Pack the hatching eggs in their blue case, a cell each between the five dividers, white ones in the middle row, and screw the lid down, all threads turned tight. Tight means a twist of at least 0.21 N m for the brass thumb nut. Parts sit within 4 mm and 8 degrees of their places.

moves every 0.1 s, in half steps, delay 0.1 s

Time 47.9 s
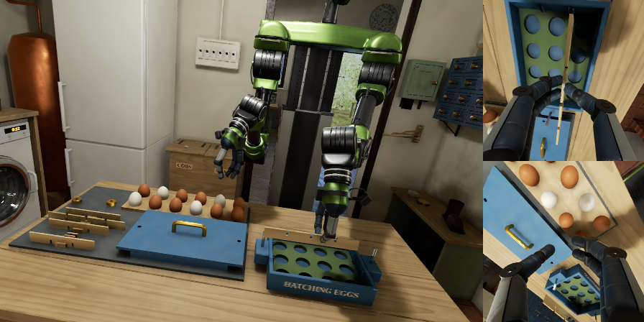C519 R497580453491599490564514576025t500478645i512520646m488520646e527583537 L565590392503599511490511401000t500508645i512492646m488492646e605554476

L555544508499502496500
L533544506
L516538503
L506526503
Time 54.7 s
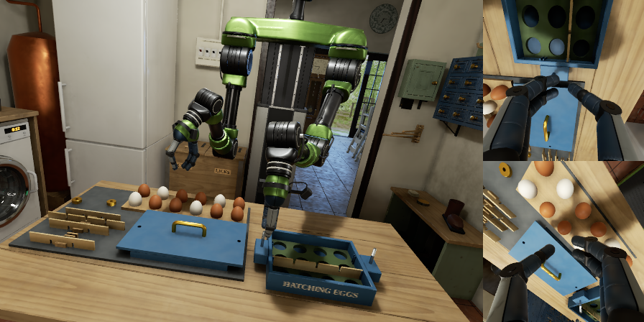C519 R451579463490599490569514571025t500478645i512520646m488520646e485583544 L521591398502599511485511402013t500516645i512485647m488485647e564559481

L500498502 B502433484
B502432484
B502432484
B502433484
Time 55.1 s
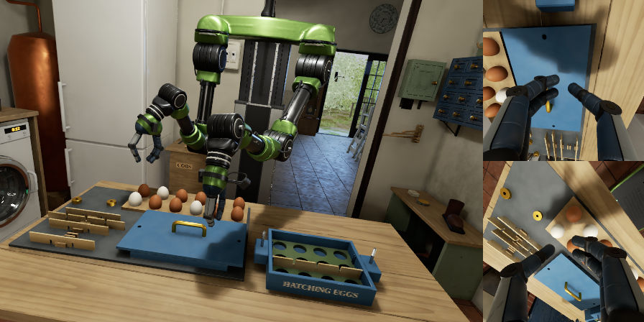C519 R417580472490599491572514568025t500478645i512520646m488520646e455583552 L483591404502599511480511403013t500516645i512485647m488485647e531559485

B502434485
B502437486
B501441486
B501445487
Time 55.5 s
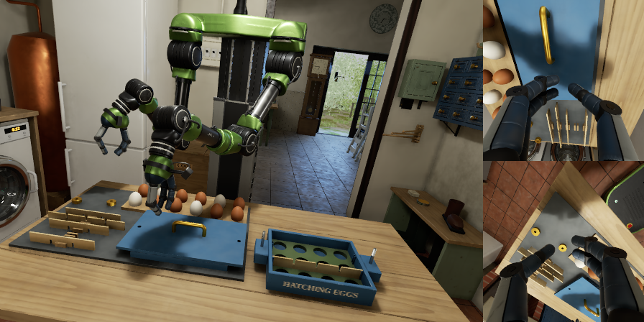C519 R386580482489599491575514565025t500478645i512520646m488520646e428583560 L449591411503599510476511404013t500516645i512485647m488485647e501559489

B502450488
B502456490
B501462491
B501469493
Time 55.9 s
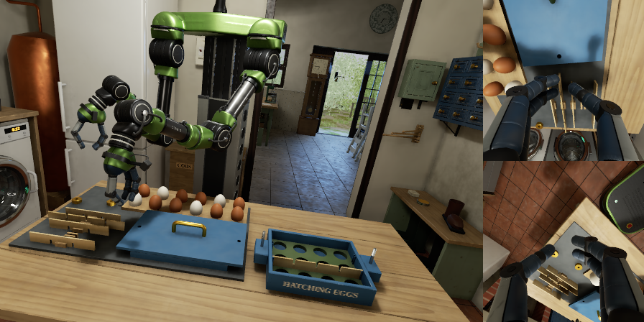C519 R364580490489599491577514562025t500478645i512520646m488520646e408583566 L425591417503599510473511404013t500516645i512485647m488485647e479559494

B501477494
B500485496
B500493498
hold
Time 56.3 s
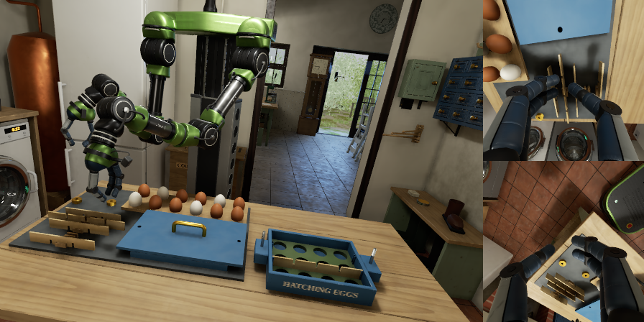C519 R356580493489599491578514561025t500478645i512520646m488520646e401583569 L416591420503599510471511405013t500516645i512485647m488485647e471559496

hold
hold
hold
hold
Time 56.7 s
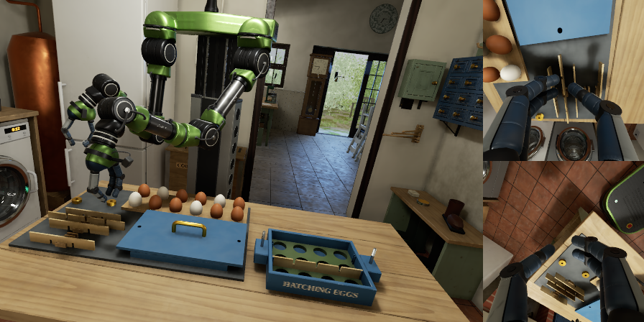C519 R356579493489599492578514561025t500478645i512520646m488520646e401583569 L417591419503599510471511405013t500516645i512485647m488485647e471559495

hold
hold
hold
L496502508500490500500
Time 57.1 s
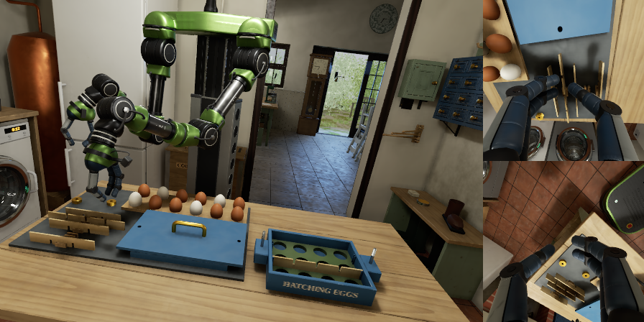C519 R356580493489599492578514561025t500478645i512520646m488520646e401583569 L416591419503599510471511405013t500516645i512485647m488485647e471559496

L486508514500480500500
L476520524500470500500
L474532526500466500500
L480544522500472500500
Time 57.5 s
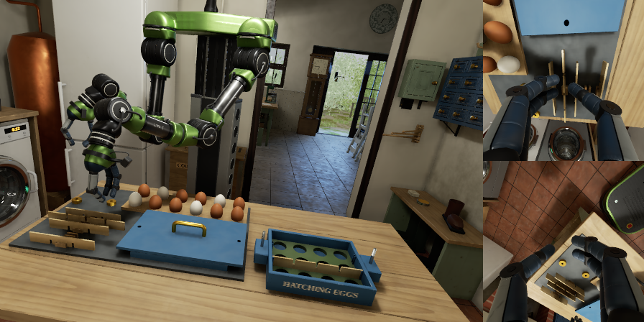C519 R356580493489599492578514561025t500478645i512520646m488520646e401583569 L413594422502599511485511402013t500516645i512485647m488485647e469559497

L488548514
L496538506
hold
hold
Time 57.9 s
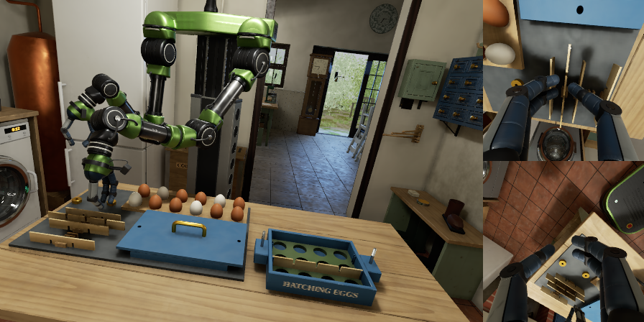C519 R356580493489599492578514561025t500478645i512520646m488520646e401583569 L411601424501599511492511401013t500516645i512485647m488485647e469560499

hold
hold
L492510502
L480524502
L470536504
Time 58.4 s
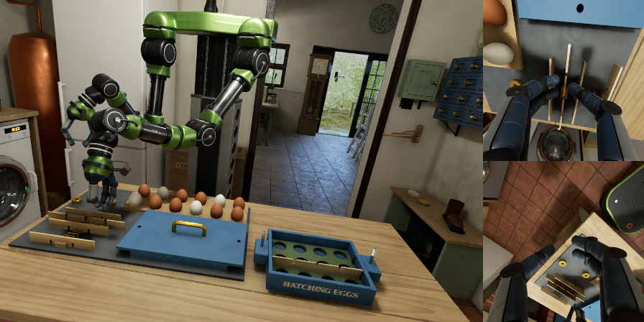C519 R356579493489599492578514561025t500478645i512520646m488520646e401583569 L411602424501599511492511401013t500516645i512485647m488485647e468559499

L466542504
L472544504498500502500
L482542502
L492538502
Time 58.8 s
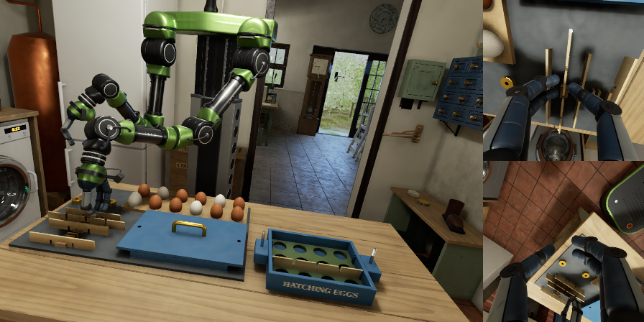C519 R356580493489599492578514561025t500478645i512520646m488520646e401583569 L405609424501599511492511401013t500516645i512485647m488485647e466557498

L498532502
L500520502
hold
hold
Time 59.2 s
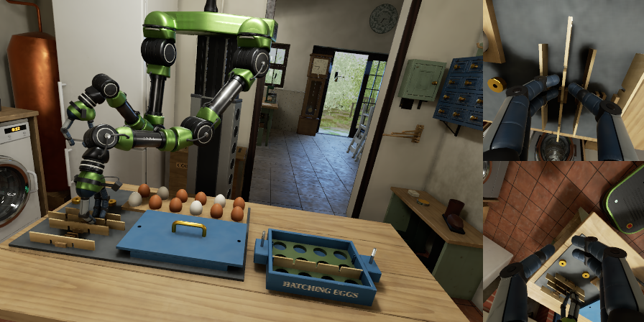C519 R356580493489599492578514561025t500478645i512520646m488520646e401583569 L404614424500599511492511401013t500516645i512485647m488485647e466557499

hold
hold
L502500502t500496500i500504500m500504500
Lt500495500i500505500m500505500
L502502500i500505500m500505500
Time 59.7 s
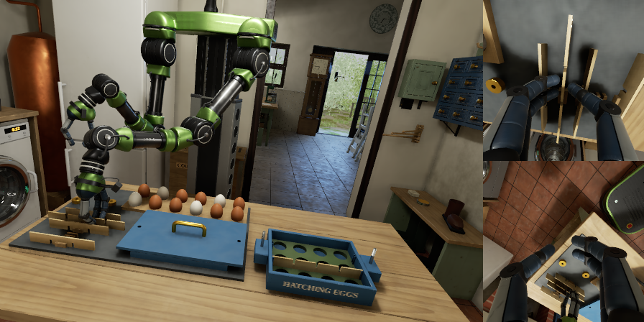C519 R356580493489599492578514561025t500478645i512520646m488520646e401583569 L404615424500599510492510401008t500513645i512488647m488488647e466558499

Lt500495500i500505500m500505500
Lt500495500i500505500m500505500
L502498502t500498500i500505500m500505500
Lt500497498i500503498m500503498
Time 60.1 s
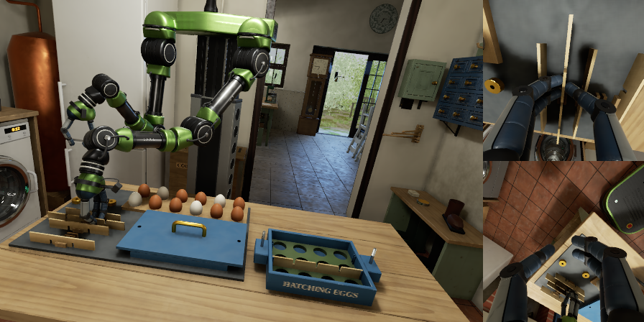C519 R356580493489599492578514561025t500478645i512520646m488520646e401583569 L404615424500599510492510401001t500510646i512491647m488491647e466557498

Lt500491495i500507496m500507496
Lt500485492i500511494m500511494
L502496502t500485492
L502478502i500511495m500511495
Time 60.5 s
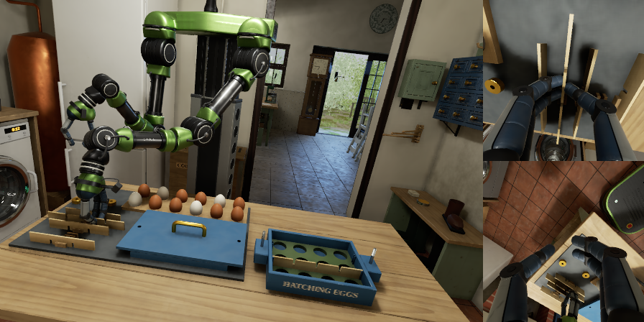C519 R356580493489599492578514561025t500478645i512520646m488520646e401583569 L404615424500599510492510401000t500508644i512493646m488492646e466558499

L502458502
L502432502t500486494m500512495
L502412502
L502400502
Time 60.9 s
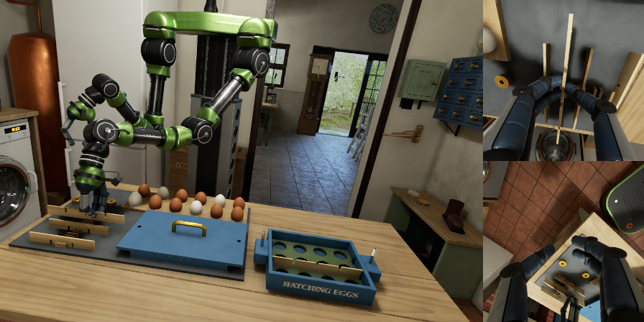C519 R356580493489599492578514561025t500478645i512520646m488520646e401583569 L404608424500599510492510401000t500508644i512493646m488492646e466557499

L502398502
L502412502
L502428502
L502454502
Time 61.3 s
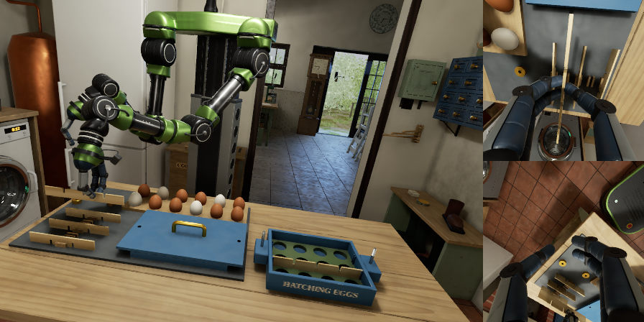C519 R356580493489599492578514561025t500478645i512520646m488520646e401583569 L404591424500599510492510401000t500508645i512492646m488492646e464555497

hold
hold
hold
hold
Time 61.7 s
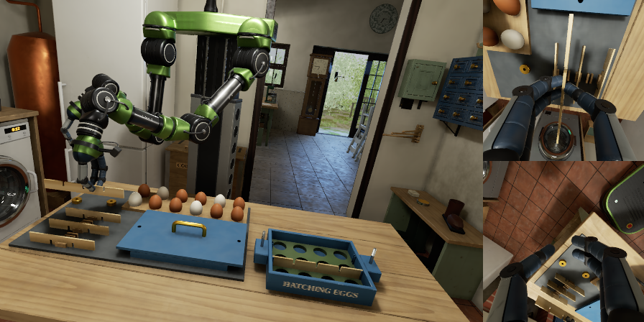C519 R356580493489599492578514561025t500478645i512520646m488520646e401583569 L404588424500599510492510401000t500508645i512492646m488492646e463554496

hold
B499504500
B498512500
L506498500 B496520500
B494528500
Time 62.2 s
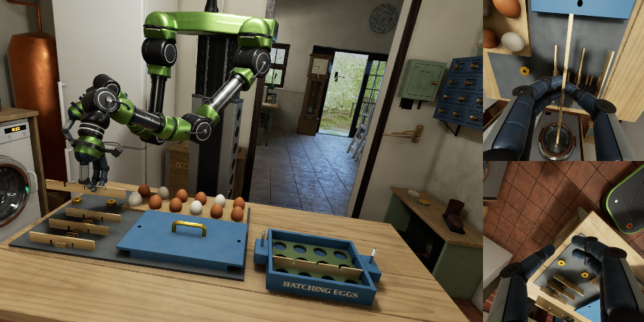C519 R358580493489599492578514561025t500478645i512520646m488520646e403583569 L407588424501599510492510401000t500508645i512492646m488492646e465554496

B492536501
B491544501
B490550501
B489555501
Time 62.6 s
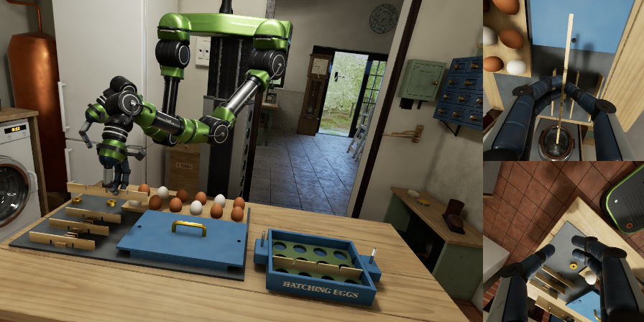C519 R376579491489599491578514561025t500478645i512520646m488520646e419583567 L425588422500599510492510401000t500508645i512492646m488492646e481554494

B488559501
B487563501
B487567501
B486569501
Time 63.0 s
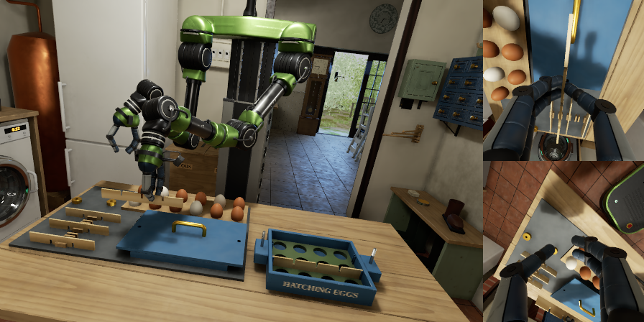C519 R403580487489599492578514562025t500478645i512520646m488520646e444583564 L452588419500599510492510401000t500508645i512492646m488492646e507554492

B486570501
B486570501
B486569501
B486566501
